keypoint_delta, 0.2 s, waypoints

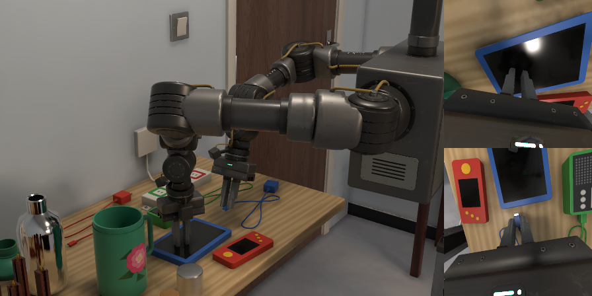R 14 743 1490, -19 94 -29, -83 0 56, 12. L -104 782 1363, 0 100 0, 91 0 42, 14. Base. Camera 811, 0 36 93, 100 0 0

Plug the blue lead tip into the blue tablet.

R480526506490499508510499495 L500512500504500502496500498 B500500500
